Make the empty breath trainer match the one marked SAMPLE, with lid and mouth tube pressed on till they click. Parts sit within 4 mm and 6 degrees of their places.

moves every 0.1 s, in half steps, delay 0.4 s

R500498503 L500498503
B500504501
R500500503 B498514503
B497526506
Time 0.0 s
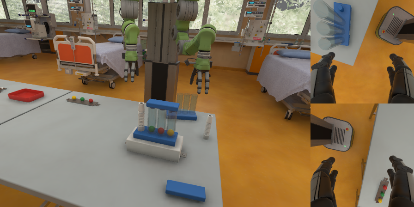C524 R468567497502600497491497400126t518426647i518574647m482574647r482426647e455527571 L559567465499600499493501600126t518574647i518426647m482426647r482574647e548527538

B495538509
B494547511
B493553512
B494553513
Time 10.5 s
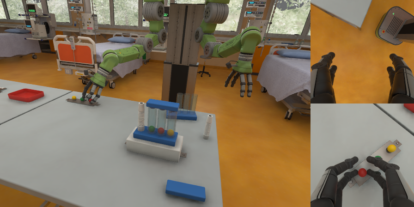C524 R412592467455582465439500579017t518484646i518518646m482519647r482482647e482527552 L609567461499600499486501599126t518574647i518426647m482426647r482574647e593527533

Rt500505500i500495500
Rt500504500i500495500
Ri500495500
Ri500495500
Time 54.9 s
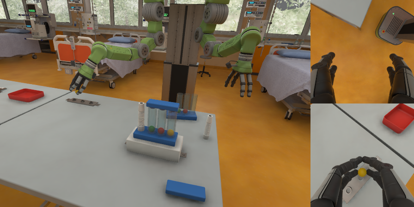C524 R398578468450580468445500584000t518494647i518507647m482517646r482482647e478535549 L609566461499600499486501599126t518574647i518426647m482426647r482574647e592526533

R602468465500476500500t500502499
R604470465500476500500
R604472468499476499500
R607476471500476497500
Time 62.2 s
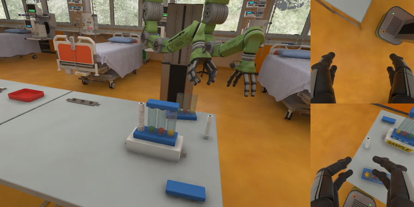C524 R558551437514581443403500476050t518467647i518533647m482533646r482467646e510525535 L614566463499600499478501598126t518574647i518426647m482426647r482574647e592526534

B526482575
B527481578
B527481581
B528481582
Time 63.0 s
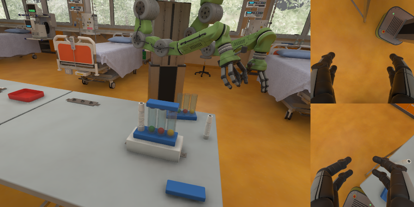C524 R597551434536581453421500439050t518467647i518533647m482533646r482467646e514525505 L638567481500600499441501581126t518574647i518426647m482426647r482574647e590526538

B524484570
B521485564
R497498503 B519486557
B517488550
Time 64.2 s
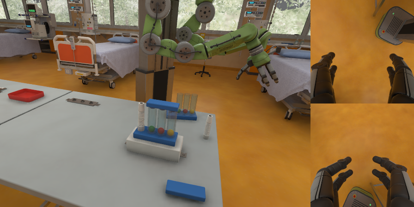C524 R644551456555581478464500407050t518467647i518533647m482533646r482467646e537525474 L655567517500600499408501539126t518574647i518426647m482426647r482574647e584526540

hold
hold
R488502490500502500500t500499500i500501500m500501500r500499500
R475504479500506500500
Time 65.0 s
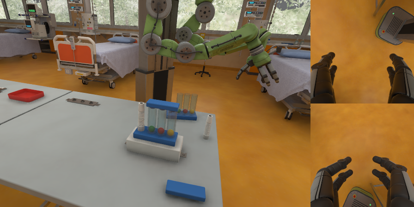C524 R644552455555581478464500407050t518467647i518533647m482533646r482467646e535526473 L655567518500600499407501538126t518574647i518426647m482426647r482574647e584526540

R428520425505548509500
R429520427507552510500
R432518430508554509500
R433518431508554509500
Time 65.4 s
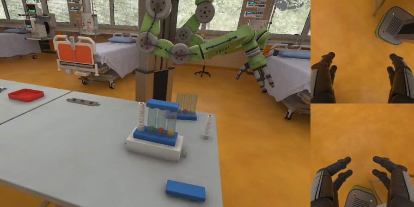C524 R634554445549582471449500414051t518466647i518534646m482534646r482466646e530527471 L655567518500600499407501538126t518574647i518426647m482426647r482574647e584526540

R434518433510552507500
R437516436510552507500
R438516437511554506500
R438516437510554505500
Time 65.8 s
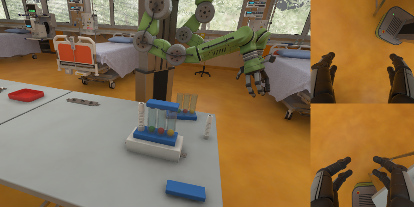C524 R618559429532587461422501438052t518466647i518534646m482534646r482466646e527528469 L655567518500600499407501538126t518574647i518426647m482426647r482574647e584526540

R440516439511552503500
R443514441511552500500
R444514440511552500500
R444516440511552500500
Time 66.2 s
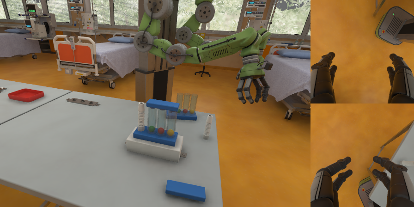C524 R603563413510591460403501477052t518466647i518534646m482534646r482466646e528527464 L655567518500600499407501538126t518574647i518426647m482426647r482574647e584526540

R443514441510552499500
R441514440510552496500
R441514440510552496500
R441516440509552495500
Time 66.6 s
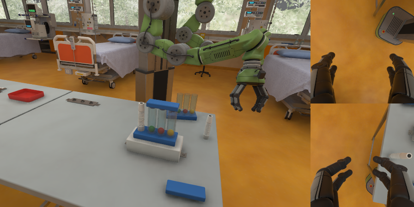C524 R591567400495595468401500516051t518466647i518534646m482534646r482466646e529526457 L655567518500600499407501538126t518574647i518426647m482426647r482574647e584526540

R441514440507550493500
R438516440509550492500
R437516438509552492500
R437516436506552492500
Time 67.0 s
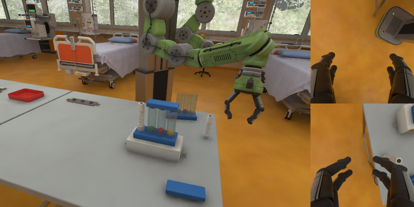C524 R580570388488597478413500548051t518466647i518534646m482534646r482466646e530525451 L655567518500600499407501538126t518574647i518426647m482426647r482574647e584526540

R436516434505552490500
R433516434505550490500
R430516431502550490500e476494451
R429518430500550489500
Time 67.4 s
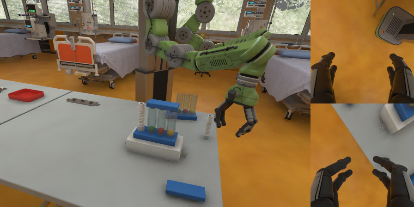C524 R567574375487599490437499578051t518466647i518534646m482534646r482466646e528525441 L655566518501600499407501538126t518574647i518426647m482426647r482574647e584526540

R425520428500550489500
R425518428499548490500
R426518427499542493500
R429518430497534494500
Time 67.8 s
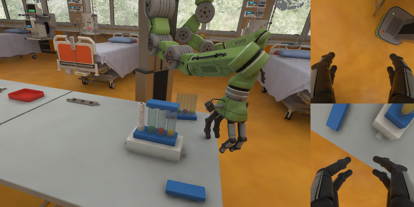C524 R553578361492600498472499596052t518466647i518534646m482534646r482466646e524525430 L655566518501600499407501538126t518574647i518426647m482426647r482574647e584526540

R438516440497522497500
R451512450496514498500
R466506466496508501500
R478504479496504501500
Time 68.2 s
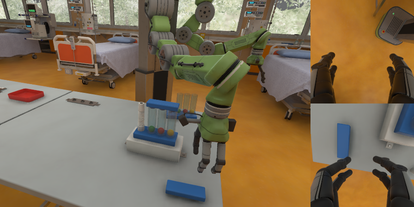C524 R537583344499600502507498600052t518466647i518534646m482534646r482466646e518523418 L655566518501600499407501538126t518574647i518426647m482426647r482574647e584526540

R490500493497502500500
R497498500
hold
hold
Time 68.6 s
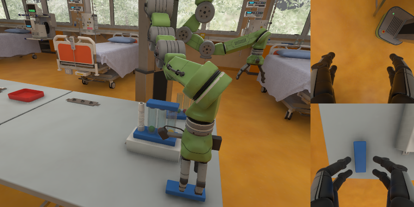C524 R526586333500600501520499598051t518466647i518534646m482534646r482466646e513519409 L655566518501600499407501538126t518574647i518426647m482426647r482574647e584526540

hold
hold
hold
hold
hold
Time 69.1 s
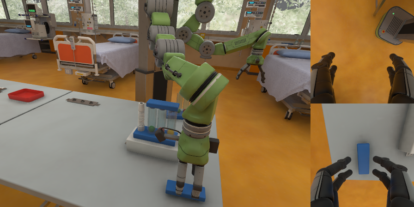C524 R525586332500600500521500598051t518466647i518534646m482534646r482466646e512518408 L655566518501600499407501538126t518574647i518426647m482426647r482574647e584526540

R501498504
hold
R503498503
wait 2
R500508506
R500522508
R500534508
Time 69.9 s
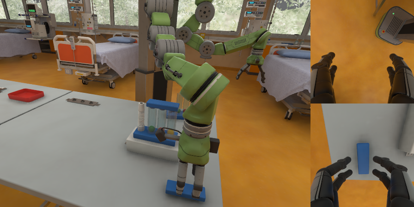C524 R525586332500600500521500598051t518466647i518534646m482534646r482466646e513519408 L655566518501600499407501538126t518574647i518426647m482426647r482574647e584526540

R500536506499498501500
R501530504
R500520503500500500500
hold
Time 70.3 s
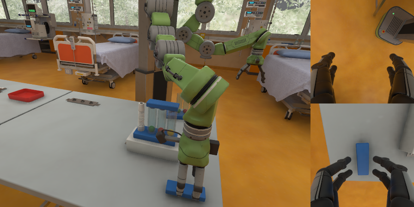C524 R525589332500600500521500598051t518466647i518534646m482534646r482466646e513520408 L655566518501600499407501538126t518574647i518426647m482426647r482574647e584526540

R500500503
hold
hold
hold
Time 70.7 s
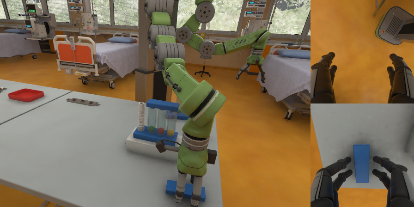C524 R526596333500600500520500598051t518466647i518534646m482534646r482466646e513521408 L655566518501600499407501538126t518574647i518426647m482426647r482574647e584526540

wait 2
R497498503t500505500i500495500m500495500r500505500
R494498503
Rt500505500i500495500r500505500
Rt500505500i500495500m500496500r500505500
Rt500505500i500495500m500496500r500505500
Rt500505500i500495500m500496500r500505500
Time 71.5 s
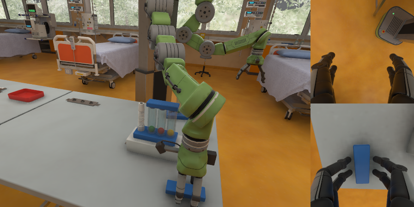C524 R525596333500600500520500598047t518469647i518532647m482532646r482468647e513521408 L655566518501600499407501538126t518574647i518426647m482426647r482574647e584526540

Rt500505500i500495500m500496500r500505500
Rt500501500i500499500m500496500r500505500
Rt500505498i500493498m500494499r500506498
Rt500516494i500477492m500479493r500521492
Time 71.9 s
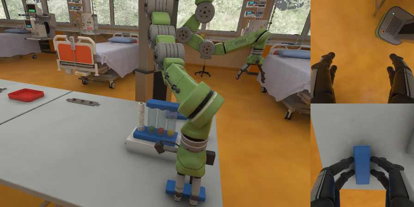C524 R525596333500600500520500598036t518474647i518526647m482527646r482473646e513521408 L655566518501600499407501538126t518574647i518426647m482426647r482574647e584526540

Rt500526489i500464483m500465484r500535483
Rt500528487i500460479m500461480r500538480
R500496503
Ri500461480r500537481
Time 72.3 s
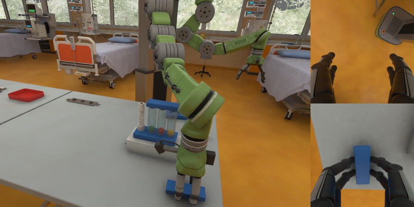C524 R525596333500600500520500598032t518477646i518525647m482525647r482477646e513521408 L655566518501600499407501538126t518574647i518426647m482426647r482574647e584526540

hold
hold
R501484501
R501466501
R501442501
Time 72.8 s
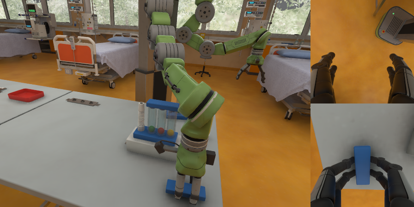C524 R525596333500600500520500598029t518478646i518524646m482524646r482478646e513521408 L655566518501600499407501538126t518574647i518426647m482426647r482574647e584526540

R501420501
R501402504
R501394504
R501392501
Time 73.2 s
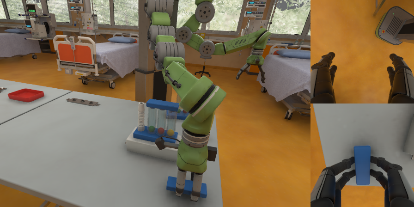C524 R525591332500600500520500598029t518478646i518524646m482524646r482478646e513521408 L655566518501600499407501538126t518574647i518426647m482426647r482574647e584526540

R501396501
R503408503
R501426504
R500446503
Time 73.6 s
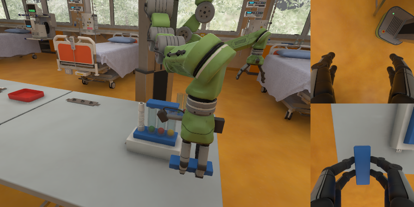C524 R526571332500600499520501598029t518478646i518524646m482524646r482478646e513516409 L655566518501600499407501538126t518574647i518426647m482426647r482574647e584526540

R500462503
R500480503
hold
hold
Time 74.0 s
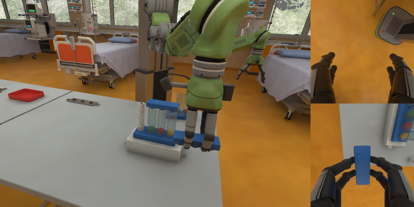C524 R526552332500600500520500598029t518478646i518524646m482524646r482478646e513505408 L655566518501600499407501538126t518574647i518426647m482426647r482574647e584526540

hold
Le503506500
Re501490499 Le506514497
hold
hold
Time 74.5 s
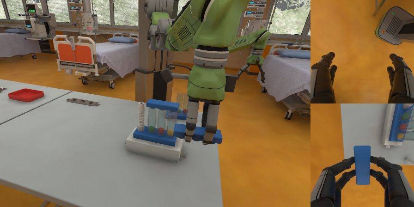C524 R526550332500600500520500598029t518478646i518524646m482524646r482478646e513503407 L655566518501600499407501538126t518574647i518426647m482426647r482574647e584526540

hold
hold
B496497495
B488491482
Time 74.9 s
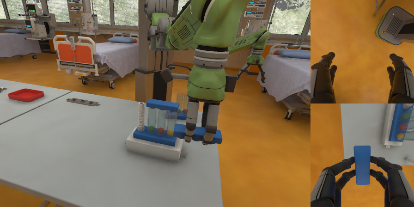C524 R526550332500600500520500598029t518478646i518524646m482524646r482478646e513502407 L655566518501600499407501538126t518574647i518426647m482426647r482574647e584528540

B478484466
B467477452
B459471441
B453467433
